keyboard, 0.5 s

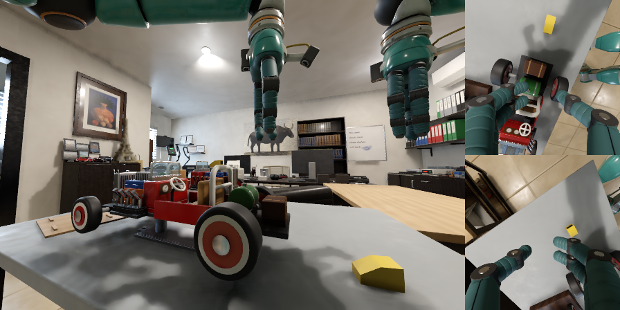R 300 -61 257, -1 100 0, -78 -1 -62, 31, tips 0 -24 146, 12 23 147, -12 23 147. L 57 -62 249, 0 100 0, -13 0 -99, 39, tips 0 29 145, 12 -28 147, -12 -28 146. Base. Camera 154, 0 -7 100, 100 0 0

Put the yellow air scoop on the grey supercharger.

R> x1 B -38 -51 -11.2
